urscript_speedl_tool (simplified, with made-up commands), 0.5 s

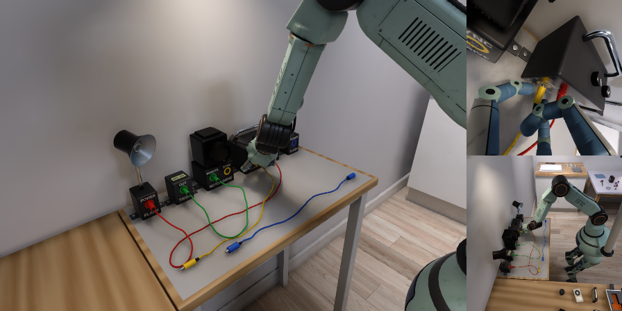R 48 443 820, -14 70 70, 77 -37 52, 30, tips 0 -27 138, -18 -11 95, -19 10 146. Base. Camera 494, -3 46 89, 100 6 0

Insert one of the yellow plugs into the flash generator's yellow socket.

speedl(in_tool([0.000, 0.000, 0.000, 0.00, 0.00, 0.00]), a=5)
rq_move(201)
set_thumb([0.000, 0.011, 0.001])
set_index([0.000, 0.000, 0.000])
set_middle([-0.001, 0.002, 0.003])
set_base([0.000, 0.000, 0.000])
